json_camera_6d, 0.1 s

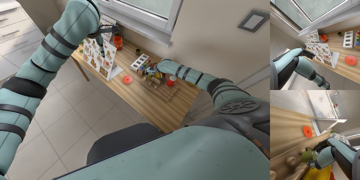R 119 -121 778, 12 31 94, -89 -38 24, 29, tips 13 19 104, 18 60 105, 3 61 105. L -159 -198 464, -2 51 86, 33 81 -48, 81, tips 13 10 103, 18 -89 104, 3 -89 105. Base. Camera 727, 2 -51 -86
{"right": {"position": [0.119, -0.121, 0.778], "rotation": [-0.429, 0.874, -0.228, -0.895, -0.376, 0.241], "gripper": 0.029, "thumb": [0.013, 0.019, 0.104], "index": [0.018, 0.060, 0.105], "middle": [0.003, 0.061, 0.105]}, "left": {"position": [-0.159, -0.198, 0.464], "rotation": [0.945, -0.273, 0.182, 0.328, 0.814, -0.479], "gripper": 0.081, "thumb": [0.013, 0.010, 0.103], "index": [0.018, -0.089, 0.104], "middle": [0.003, -0.089, 0.105]}, "base": [0.000, 0.000, 0.000]}

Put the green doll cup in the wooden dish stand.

{"right": {"position": [0.103, -0.128, 0.788], "rotation": [-0.265, 0.941, -0.211, -0.961, -0.241, 0.136], "gripper": 0.014, "thumb": [0.014, 0.030, 0.103], "index": [0.018, 0.052, 0.103], "middle": [0.003, 0.057, 0.104]}, "left": {"position": [-0.159, -0.198, 0.464], "rotation": [0.945, -0.273, 0.182, 0.328, 0.814, -0.479], "gripper": 0.081, "thumb": [0.013, 0.010, 0.103], "index": [0.018, -0.089, 0.104], "middle": [0.003, -0.089, 0.105]}, "base": [0.000, 0.000, 0.000]}
